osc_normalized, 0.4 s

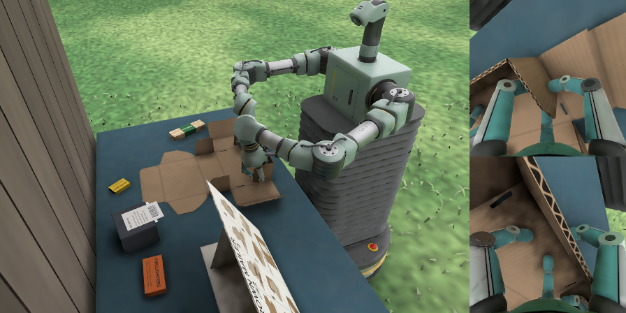R 467 -28 6, -13 1 -99, -47 88 7, 52, tips 0 -33 134, 30 17 136, -29 18 134. L 500 123 26, -21 0 -98, 1 100 0, 1, tips 0 9 132, 5 -5 132, -6 -6 131. Base. Camera 865 1004 853, -24 -76 -61, -95 32 -3

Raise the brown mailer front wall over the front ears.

[-0.001, -0.002, -0.005, -0.001, 0.029, -0.003, 0.25, 0.000, -0.005, 0.008, 0.000, 0.000, 0.000, -0.007, -0.007, 0.007, 0.098, 0.010, 0.043, -0.006, -0.022, -0.029, 0.91, 0.000, 0.040, 0.010, 0.042, -0.027, 0.017, -0.038, -0.026, 0.015, 0.000, 0.000, 0.000]
